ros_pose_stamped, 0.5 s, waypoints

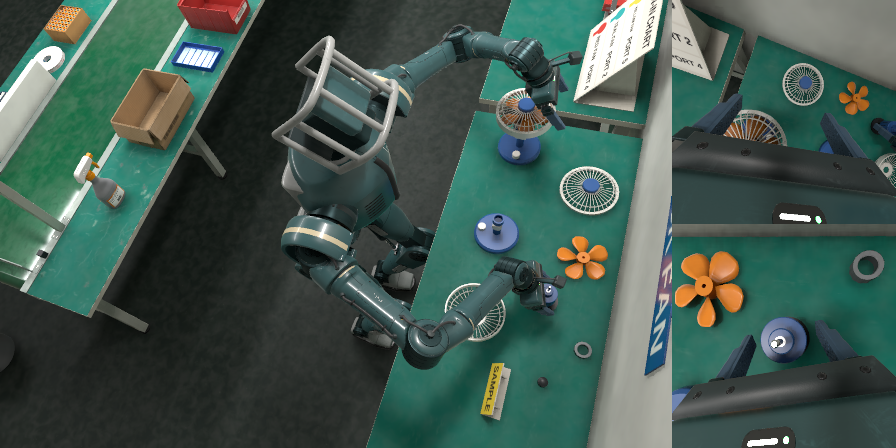R 565 -71 42, 47 15 -87, 28 -96 -1, 84. L 489 349 275, 50 6 -86, 11 -99 0, 110. Base. Camera 466 -595 1463, -32 36 -88, 92 34 -20
right_pose: {position: {x: 0.5652, y: -0.0711, z: 0.0422}, orientation: {x: -0.957, y: -0.136, z: -0.254, w: 0.040}}
right_gripper: {position: 0.0837}
left_pose: {position: {x: 0.4893, y: 0.3486, z: 0.2753}, orientation: {x: -0.964, y: -0.054, z: -0.260, w: 0.016}}
left_gripper: {position: 0.1100}
base: {forward: 0.0000, left: 0.0000, turn_left: 0.000}

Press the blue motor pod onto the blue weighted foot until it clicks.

right_pose: {position: {x: 0.5654, y: -0.0711, z: 0.0421}, orientation: {x: -0.957, y: -0.136, z: -0.254, w: 0.040}}
right_gripper: {position: 0.0391}
left_pose: {position: {x: 0.4894, y: 0.3485, z: 0.2753}, orientation: {x: -0.964, y: -0.054, z: -0.260, w: 0.016}}
